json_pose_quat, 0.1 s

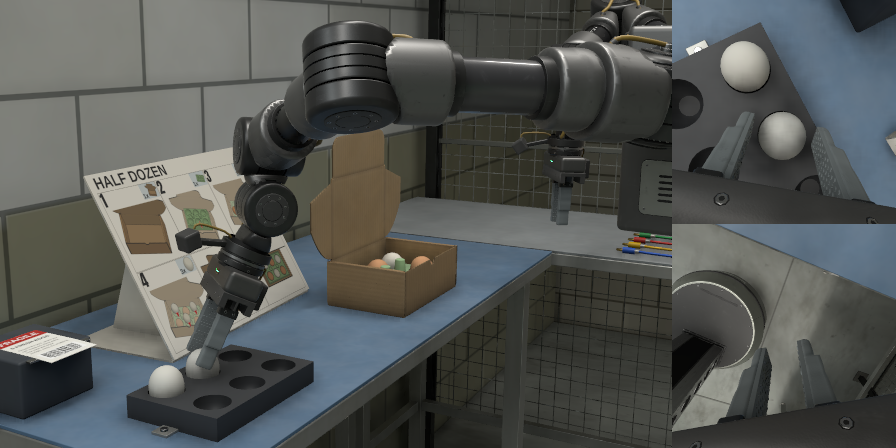R 376 -253 980, 3 2 -100, 63 -78 0, 25. L 551 544 910, 24 36 -90, 82 -57 -1, 53. Base. Camera -229 1340 1308, 57 -80 -20, -82 -58 0
{"right": {"position": [0.376, -0.253, 0.980], "rotation": [0.004, -0.942, -0.335, -0.017], "gripper": 0.025}, "left": {"position": [0.551, 0.544, 0.910], "rotation": [0.106, -0.864, -0.452, -0.197], "gripper": 0.053}, "base": [0.000, 0.000, 0.000]}

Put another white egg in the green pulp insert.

{"right": {"position": [0.375, -0.253, 0.981]}, "left": {"position": [0.551, 0.544, 0.902], "rotation": [0.105, -0.864, -0.451, -0.199]}}
